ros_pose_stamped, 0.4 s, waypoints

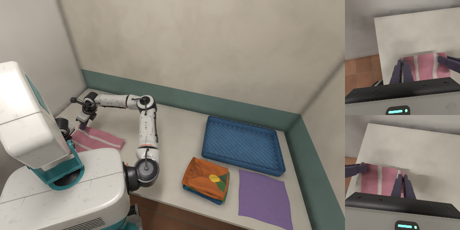R 555 43 82, 19 41 -89, 84 -53 -6, 8. L 439 139 83, 35 28 -89, 79 -60 12, 7. Base. Camera -267 -194 887, 67 -28 -69, -32 -94 7
right_pose: {position: {x: 0.5554, y: 0.0434, z: 0.0820}, orientation: {x: -0.856, y: -0.463, z: -0.185, w: 0.137}}
right_gripper: {position: 0.0081}
left_pose: {position: {x: 0.4390, y: 0.1385, z: 0.0829}, orientation: {x: -0.867, y: -0.442, z: -0.225, w: 0.044}}
left_gripper: {position: 0.0066}
base: {forward: 0.0000, left: 0.0000, turn_left: 0.000}

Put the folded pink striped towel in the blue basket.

right_pose: {position: {x: 0.5388, y: -0.0146, z: 0.2282}, orientation: {x: -0.860, y: -0.357, z: -0.320, w: 0.174}}
right_gripper: {position: 0.0046}
left_pose: {position: {x: 0.4423, y: 0.1027, z: 0.2291}, orientation: {x: -0.877, y: -0.313, z: -0.359, w: 0.065}}
left_gripper: {position: 0.0070}
base: {forward: -0.0001, left: 0.0000, turn_left: 0.000}
